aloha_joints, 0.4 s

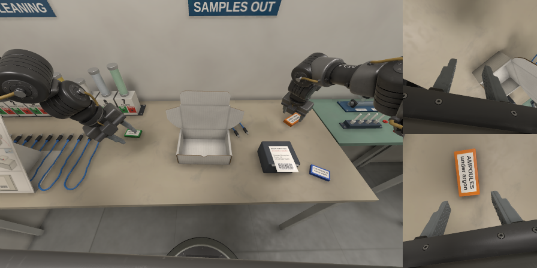R joints 98 27 -123 61 -65 -5 -5, 704 -416 80, 28 -32 -91, -74 -67 0, 70. L joints 107 58 -105 126 -63 0 22, 480 279 165, 25 -30 -92, 64 -67 39, 45. Torso joints 700. Base. Head 2 49. Camera 129 2 592, 65 2 -76, 4 -100 0
[1.873, 1.013, -1.824, 2.207, -1.100, 0.001, 0.390, 0.41, 1.712, 0.467, -2.153, 1.066, -1.127, -0.080, -0.093, 0.64, 0.700, 0.000, 0.000, 0.000, 0.036, 0.862]

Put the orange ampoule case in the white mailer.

[1.869, 1.012, -1.826, 2.207, -1.097, -0.003, 0.388, 0.41, 1.652, 0.423, -2.108, 0.848, -1.139, -0.063, -0.191, 0.64, 0.702, 0.000, 0.000, 0.000, 0.036, 0.862]
